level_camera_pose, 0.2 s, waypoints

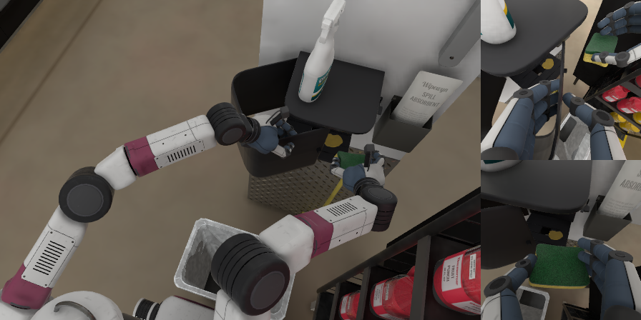R 309 849 413, 12 63 77, 99 -14 -4, 65, tips 0 -48 145, 23 35 147, 0 35 147, -23 42 147. L 132 835 463, 68 71 21, 29 0 -96, 1, tips 0 12 144, 23 -6 146, 0 -6 146, -23 -6 146. Camera 2177, 1 90 44, 100 -1 0
R577712353512563577599486496065t500500500i500500500m500500500r500500500 L533709366568571521529500404001t500500500i500500500m500500500r500500500

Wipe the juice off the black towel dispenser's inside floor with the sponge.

R578725354510563577599486498063t500503501r500494500 L533709366568571521529500404000t500491496i500506497m500506497r500506497
